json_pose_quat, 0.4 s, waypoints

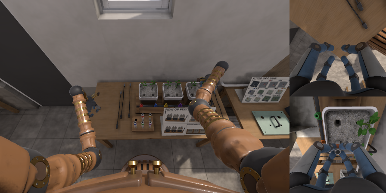R 735 -534 238, 1 0 -100, 71 -70 1, 20, tips 0 -19 178, 19 0 179, 0 20 179, -19 0 178. L 549 435 197, 0 0 -100, 0 -100 0, 40, tips 0 30 179, 30 0 179, 0 -30 179, -30 0 179. Base. Head 0 57. Camera 108 -2 1115, 54 0 -84, 0 -100 0
{"right": {"position": [0.735, -0.534, 0.238], "rotation": [0.001, 0.923, 0.385, 0.005], "gripper": 0.020, "thumb": [0.000, -0.019, 0.178], "index": [0.019, 0.000, 0.179], "middle": [0.000, 0.020, 0.179], "ring": [-0.019, 0.000, 0.178]}, "left": {"position": [0.549, 0.435, 0.197], "rotation": [0.000, -1.000, 0.000, 0.001], "gripper": 0.040, "thumb": [0.000, 0.030, 0.179], "index": [0.030, 0.000, 0.179], "middle": [0.000, -0.030, 0.179], "ring": [-0.030, 0.000, 0.179]}, "base": [0.000, 0.000, 0.000], "head": [0.000, 0.999]}

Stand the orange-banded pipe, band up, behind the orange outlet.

{"right": {"position": [0.705, -0.464, 0.268], "rotation": [0.000, 0.922, 0.388, 0.009], "gripper": 0.054, "thumb": [0.000, -0.034, 0.178], "index": [0.035, 0.000, 0.179], "middle": [0.000, 0.039, 0.178], "ring": [-0.037, 0.000, 0.178]}, "left": {"position": [0.548, 0.436, 0.198], "rotation": [0.000, -1.000, 0.000, 0.000]}}
